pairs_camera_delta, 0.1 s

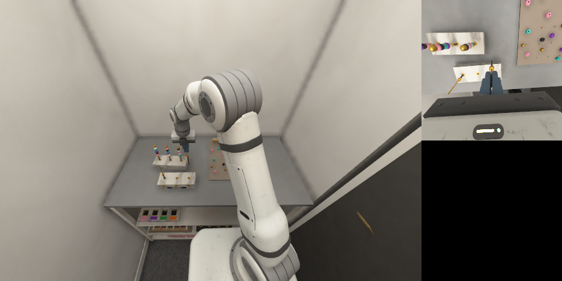R -130 50 751, 0 72 70, 100 -1 1, 3. Base. Camera 1617, 0 -72 -69

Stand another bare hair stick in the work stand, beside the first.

position x=-36 y=+27 z=-27 rotation rx=-0.5 ry=-0.7 rz=+0.0 grip=-3 | base forward=+0 left=+0 turn_left=+0.0
